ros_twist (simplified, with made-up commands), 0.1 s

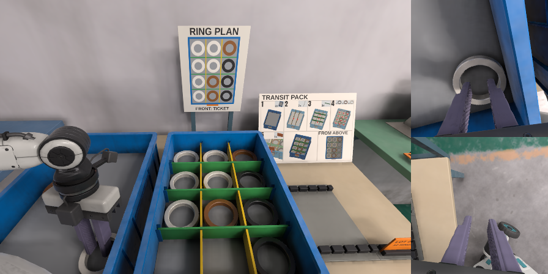R 370 -430 955, 0 0 -100, -96 -29 0, 28. L 206 347 839, -19 -7 -98, 34 -94 0, 28. Base. Camera 147 41 1290, 72 38 -58, 47 -89 0

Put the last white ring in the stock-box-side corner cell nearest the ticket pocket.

right_twist: {linear: {x: 0.000, y: 0.000, z: 0.000}, angular: {x: 0.00, y: 0.00, z: 0.00}}
right_gripper: {position: 0.028}
left_twist: {linear: {x: 0.004, y: -0.005, z: -0.058}, angular: {x: 0.00, y: 0.00, z: 0.00}}
left_gripper: {position: 0.028}
cmd_vel: {linear: {x: 0.000, y: 0.000}, angular: {z: 0.00}}
